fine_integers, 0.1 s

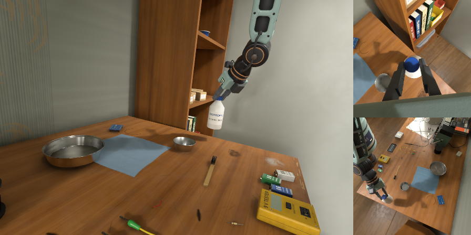R 557 -375 918, 52 -37 -77, -58 -81 0, 28. Camera 371 357 1020, 42 -87 -25, -88 -46 10
55708,-37542,91844,26391,-8471,9540,2784

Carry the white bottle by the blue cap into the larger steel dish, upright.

56312,-36680,92040,26480,-8309,9565,0
